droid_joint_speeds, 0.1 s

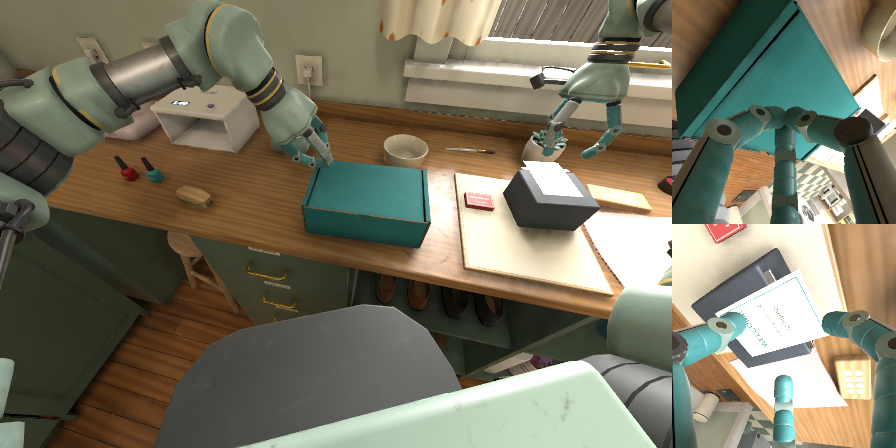R joints 122 52 -135 43 -114 137 -170, 460 -576 142, -26 8 -96, 19 -97 -14, 68, tips 0 -42 147, 36 21 147, -37 21 147. L joints 97 16 -81 87 -99 85 11, 520 -81 141, 2 -51 -86, 82 -49 31, 0, tips 0 9 146, 7 -3 147, -6 -2 146. Torso joints 275. Base. Camera 102 -18 445, 63 -13 -77, -20 -98 0

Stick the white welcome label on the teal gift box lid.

[-0.03, 0.03, 0.04, 0.05, 0.01, -0.06, 0.07, 0.52, 0.000, 0.000, 0.000, 0.000, 0.000, 0.000, 0.000, 0.000, 0.000, 0.00, 0.00, 0.00, 0.00, 0.00, 0.00, 0.00, 1.00, 0.000, 0.000, 0.000, 0.000, 0.000, 0.000, 0.000, 0.000, 0.000, 0.000, 0.000, 0.000, 0.00]
